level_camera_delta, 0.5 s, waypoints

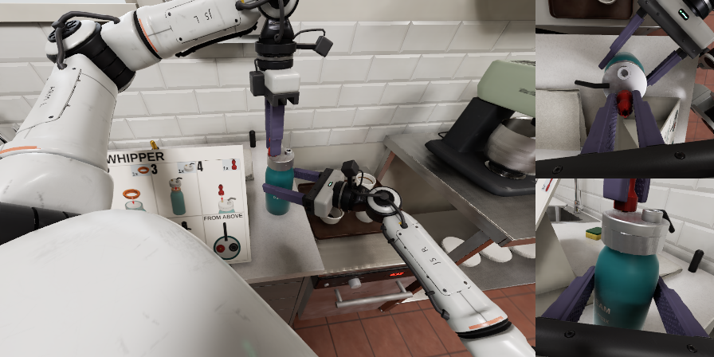R 24 346 389, -81 21 54, 56 1 83, 78. L 13 235 381, 0 100 0, 28 0 -96, 22. Base. Head 43 41. Camera 1366, 0 66 75, 100 0 0

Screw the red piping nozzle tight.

R500500500500500500489 L500500500501628500490 B500500500
